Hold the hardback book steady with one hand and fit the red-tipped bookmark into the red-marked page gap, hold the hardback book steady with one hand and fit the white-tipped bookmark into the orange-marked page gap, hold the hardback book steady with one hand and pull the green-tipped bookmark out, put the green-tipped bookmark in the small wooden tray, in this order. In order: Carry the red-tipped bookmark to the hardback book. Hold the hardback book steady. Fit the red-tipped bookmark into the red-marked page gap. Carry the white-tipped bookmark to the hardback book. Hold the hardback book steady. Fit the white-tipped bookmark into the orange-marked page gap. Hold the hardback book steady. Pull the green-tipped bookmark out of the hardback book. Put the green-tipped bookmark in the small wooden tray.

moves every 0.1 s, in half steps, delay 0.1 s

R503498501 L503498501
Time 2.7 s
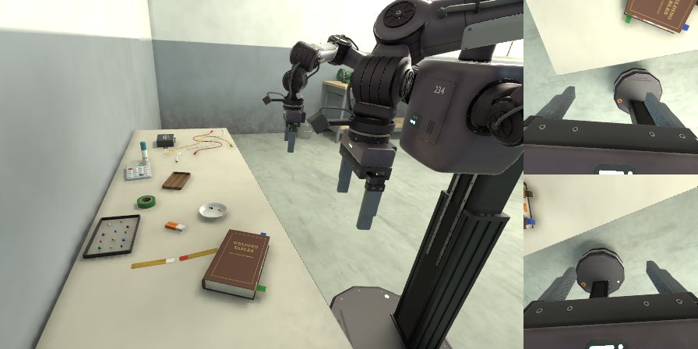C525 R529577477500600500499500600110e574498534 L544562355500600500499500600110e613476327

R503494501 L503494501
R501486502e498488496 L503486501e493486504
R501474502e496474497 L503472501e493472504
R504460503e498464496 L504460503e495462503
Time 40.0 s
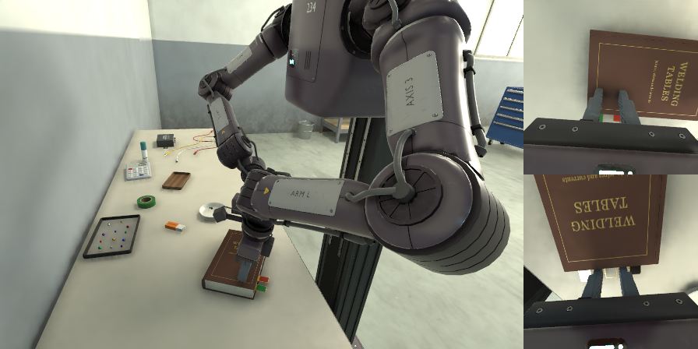C525 R499631418500600500402500522025e465533480 L496625374482598504521500598025e541531303

R502492504 L507520501
R504480507e492488502 L503508501
R498462501496492500500 L508488498498500496500
R490444485488480499500 L522464491499500494500
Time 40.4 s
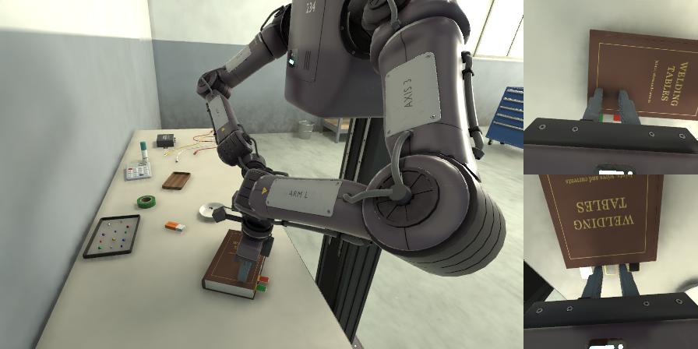C525 R499628418500600499402500521025e464532480 L496624373484599503521500598025e541531304

R479450459476462497500e470450520 L543456480498500488500
R467476432463442494500e470446520 L571472468495500482500e511480483
R458492416457430491500e478456514 L575488467494500480500
R457496414456430489500e485470501 L554496474496500484500
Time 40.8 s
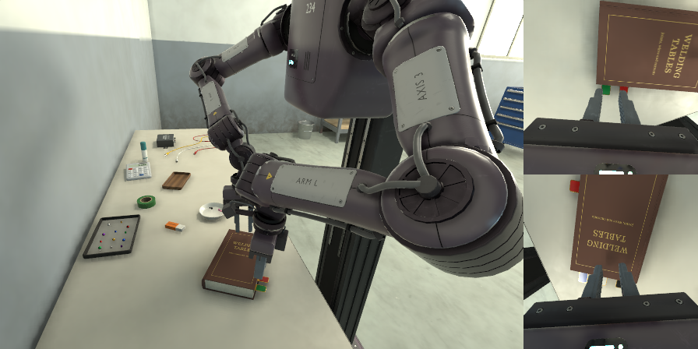C525 R493619407507597479401504486025e458522484 L508617368494600501521500598025e543528301

R464498426461440491500e490482489 L531498486497500490500
R475498448470458495500 L515498494
R488498472483476498500 L504500500
R497498490493490499500
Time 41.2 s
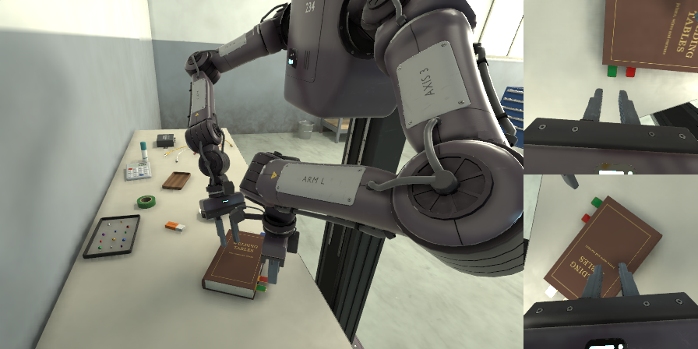C525 R486618392525589461416501446025e456517482 L513617365500600500521500598025e545526299

R500500500
hold
hold
hold
R502510499 L495508503
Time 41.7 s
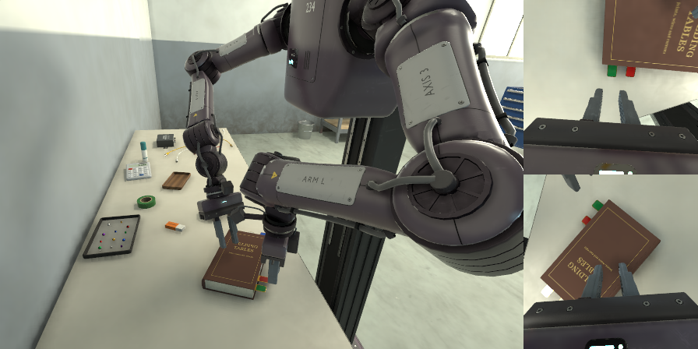C525 R486618392526588461416500446025e456517482 L513617365500600500521500598025e545526299

R502518499 L487518505
R503522501500502500500 L479528507502500499500
R503522501 L474538507
R502518504 L480536506
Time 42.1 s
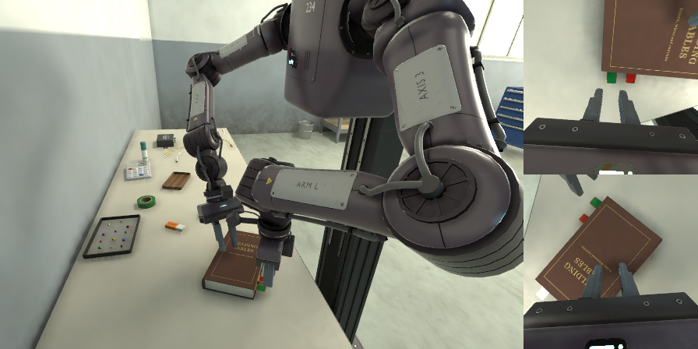C525 R486622392525588461416500446025e456519481 L510621366500600500521500598025e543528301

R498514505 L491530505
R499514507 L497524504
R499518507 L501520502
R498524510 L500512500
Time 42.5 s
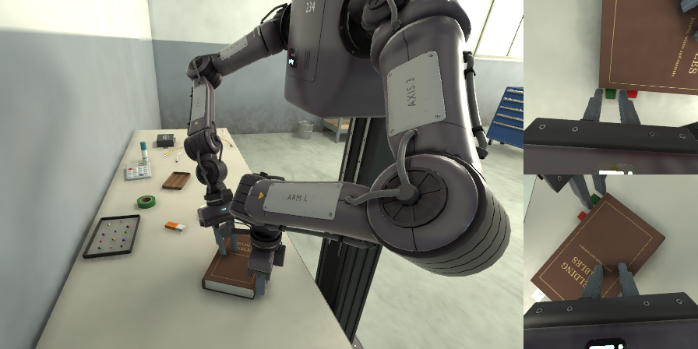C525 R486624392526588460416500446024e457520481 L507628367500600500521500598025e542531303

R497528511
hold
R497530511
hold
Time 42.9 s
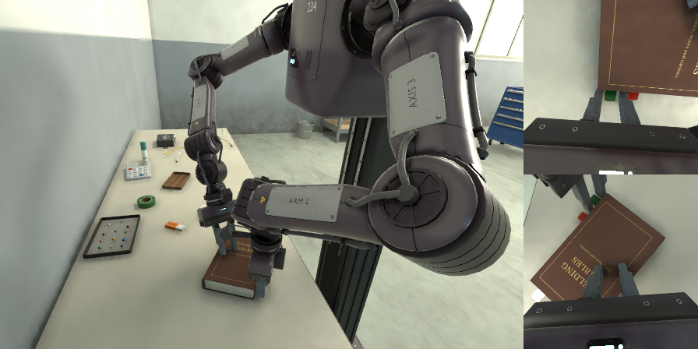C525 R485624392526587459416500446024e457521482 L507629367500600500521500598025e542532304

hold
L498498501500502500475
hold
L500500500500500500500
hold
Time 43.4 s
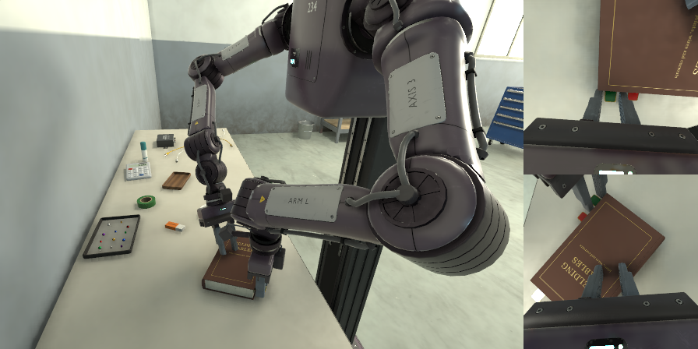C525 R485624392526587459416500446024e457521482 L507629366500600500522500598018e541532304

hold
hold
L504500500
L512500498
L521500496
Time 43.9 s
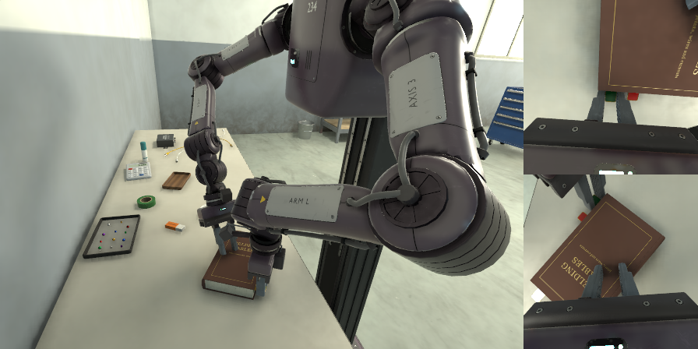C525 R485624392526587459416500446024e457521482 L508629366500600500522500598017e542531303

L529500494
L535500493
L537500492
L537500492
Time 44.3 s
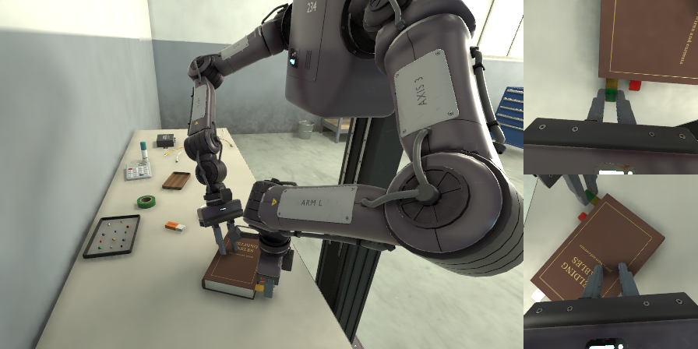C525 R485624392526587459416500446024e457521482 L513629365500600500522500598017e545530302

L538500491
L547500491
L555500489
L551500489
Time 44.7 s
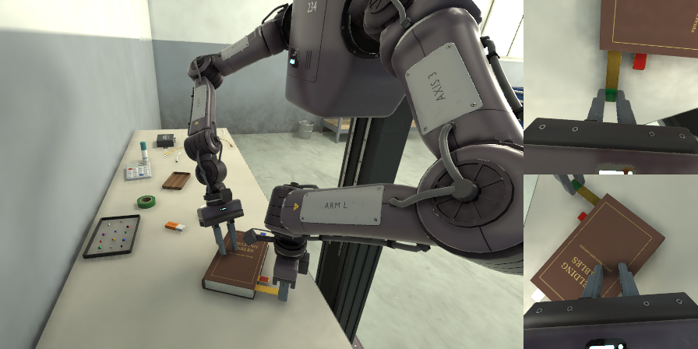C525 R485624392526587459416500446024e457521482 L523629363500600500522500598017e553524298

L540498490
L524498494
L511500499
hold
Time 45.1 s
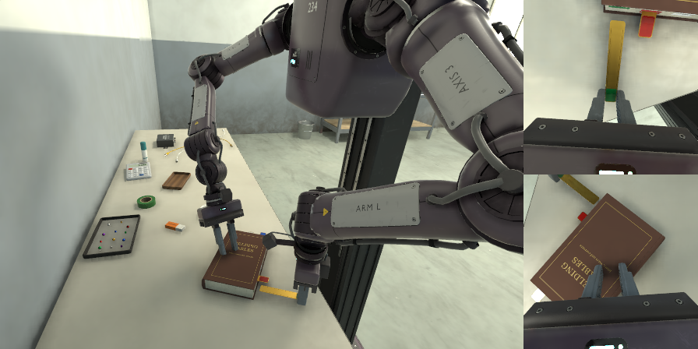C525 R485624392526587459416500446024e457521482 L531629361500600500522500598017e556521296

hold
hold
R497516508 L500492500
R498498505 L504480500
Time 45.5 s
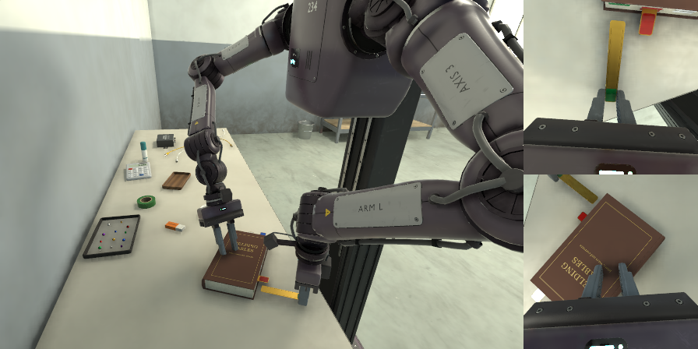C525 R485624392526587459416500446024e457521482 L531629361500600500522500598017e556521296

R497468504e489478501 L511464499
R501438502e484464508 L513450500
R504440503 L514444502
R505460502 L512446501
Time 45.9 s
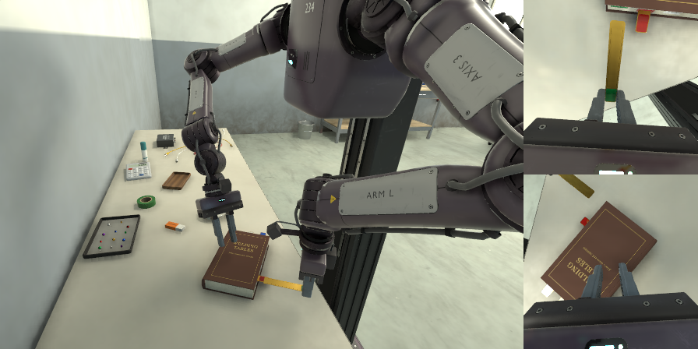C525 R485614392525588460415500447025e455515483 L533619361500600501522499598017e559515293

R503480501 L505460502
L500476500
hold
hold
